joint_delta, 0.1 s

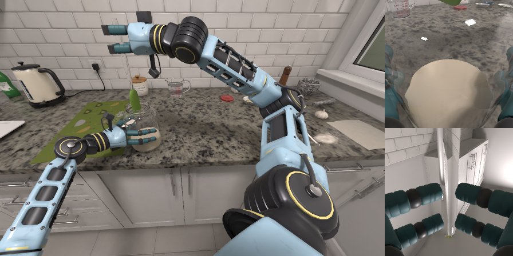R joints 105 76 -69 117 63 -40 -49, 562 -254 1294, 95 32 1, -32 95 1, 9, tips 19 -12 109, 19 13 109, -19 13 108, -19 -12 109. L joints 59 -12 -44 55 -88 50 -147, 548 -253 997, 7 -98 -21, -100 -7 0, 112, tips 18 71 128, 19 -69 129, -19 -67 130, -19 69 130. Torso joints 613. Camera 112 -66 1327, 53 -59 -61, -74 -67 0

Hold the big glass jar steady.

R421571476580353585616491t500504497i500493495m500492495r500507495 L501499499499498498502498t500489504i500518506m500517505r500484505
